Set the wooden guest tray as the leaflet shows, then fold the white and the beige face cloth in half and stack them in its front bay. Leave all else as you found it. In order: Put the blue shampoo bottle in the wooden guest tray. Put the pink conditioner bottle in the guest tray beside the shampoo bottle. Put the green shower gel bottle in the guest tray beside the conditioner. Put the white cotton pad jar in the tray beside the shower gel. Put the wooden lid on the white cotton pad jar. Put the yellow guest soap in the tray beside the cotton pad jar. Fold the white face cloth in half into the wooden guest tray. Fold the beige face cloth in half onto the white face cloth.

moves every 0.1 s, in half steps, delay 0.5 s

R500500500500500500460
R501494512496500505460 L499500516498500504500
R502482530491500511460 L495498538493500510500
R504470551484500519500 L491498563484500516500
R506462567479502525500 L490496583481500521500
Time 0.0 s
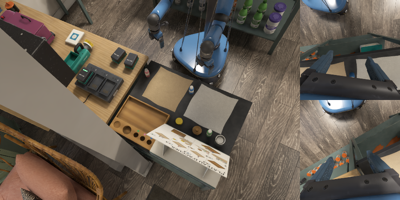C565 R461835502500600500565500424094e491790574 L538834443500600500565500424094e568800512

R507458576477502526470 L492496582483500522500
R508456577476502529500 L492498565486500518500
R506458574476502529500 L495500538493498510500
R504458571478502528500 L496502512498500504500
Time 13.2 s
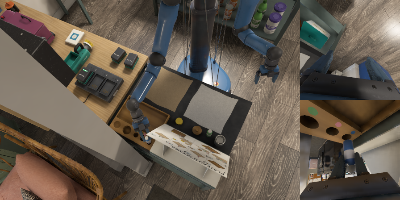C565 R445834327526567430594500535029e465791439 L629844416501597474600500504094e599814500

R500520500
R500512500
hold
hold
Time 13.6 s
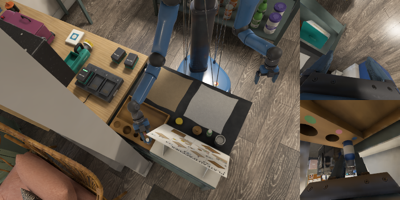C565 R445839326526567430594500535029e465791438 L629844416501597474600500504094e599814500

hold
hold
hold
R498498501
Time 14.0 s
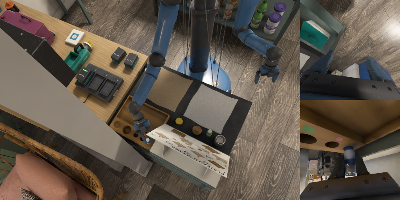C565 R445843326526567430594500535029e465790438 L629844416501597474600500504094e599814500

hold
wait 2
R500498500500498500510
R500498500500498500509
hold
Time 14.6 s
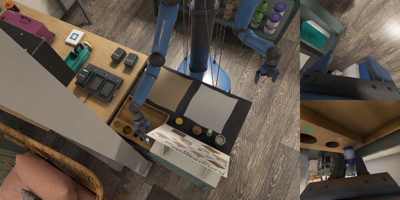C565 R445842326526567430594500535029e465790438 L629844416501597474600500504094e599814500

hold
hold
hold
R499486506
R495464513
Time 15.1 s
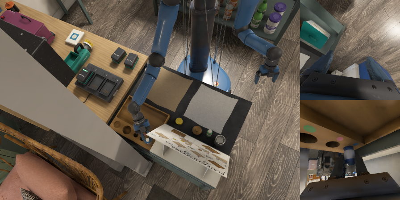C565 R444842326527567431593500536030e464790438 L629844416501597474600500504094e599814500

R493446525
R494436533
R495442541500508500500
R496462550500522500500
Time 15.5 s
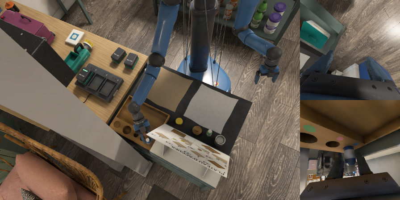C565 R444841327526567431593500535038e465790438 L629844416501597474600500504094e599814500

R500482562500530500500
R503494569500534500500
R503498574500538500500
R503500576499538498500
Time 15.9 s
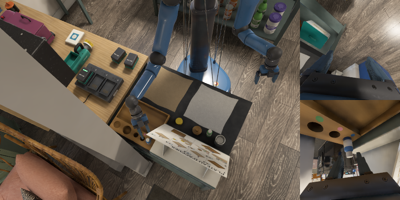C565 R443828334524567430594500533038e466796445 L629844416501597474600500504094e599814500

R501500578499538498500
R500500576500538500500
R502500575500536500500
R503500576500536500500
